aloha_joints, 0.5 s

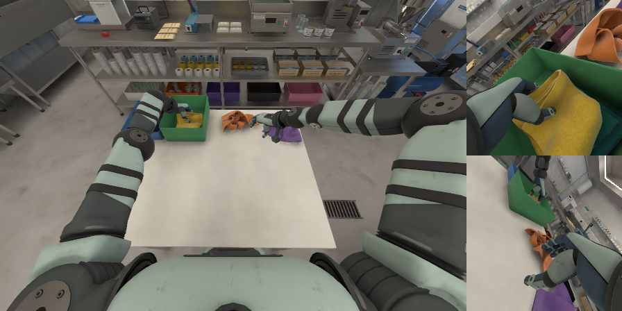R joints 120 29 32 94 -1 -4 -63, 599 -109 903, 15 15 -98, 69 69 21, 59, tips 12 4 104, 18 75 105, 4 76 105, -10 76 102. L joints 88 12 52 15 29 -43 -58, 715 221 856, -12 -24 -96, -97 22 7, 16, tips 13 -29 103, 17 -58 105, 3 -57 105, -10 -55 102. Torso joints 690. Base. Head 0 56. Camera 127 0 1411, 56 0 -83, 0 -100 0
[1.541, 0.207, 0.902, 0.262, 0.512, -0.750, -1.012, 0.20, 0.013, -0.029, 0.103, 0.017, -0.058, 0.105, 0.003, -0.057, 0.105, -0.010, -0.055, 0.102, 2.088, 0.511, 0.556, 1.637, -0.021, -0.069, -1.105, 0.73, 0.012, 0.004, 0.104, 0.018, 0.075, 0.105, 0.004, 0.076, 0.105, -0.010, 0.076, 0.102, 0.690, 0.000, 0.000, 0.000, 0.000, 0.978]

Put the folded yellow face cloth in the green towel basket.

[1.548, 0.215, 0.907, 0.279, 0.517, -0.742, -1.014, 0.62, 0.012, -0.004, 0.106, 0.017, -0.077, 0.106, 0.003, -0.077, 0.106, -0.010, -0.074, 0.104, 2.088, 0.511, 0.556, 1.637, -0.021, -0.069, -1.105, 0.74, 0.012, 0.004, 0.104, 0.018, 0.075, 0.105, 0.004, 0.075, 0.105, -0.010, 0.077, 0.102, 0.691, 0.000, 0.000, 0.000, 0.000, 0.978]
